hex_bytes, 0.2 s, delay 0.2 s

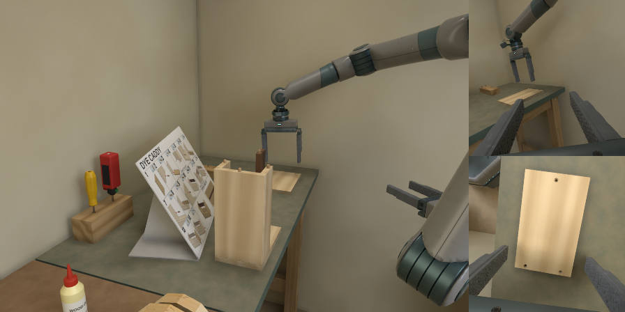R 201 448 1394, 8 100 -3, -93 8 35, 128. L 504 402 978, -36 1 93, 93 0 36, 76. Base. Camera 538, 0 30 95, 100 0 0

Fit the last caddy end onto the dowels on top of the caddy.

80080080080080080000080080080080080080068C800800800
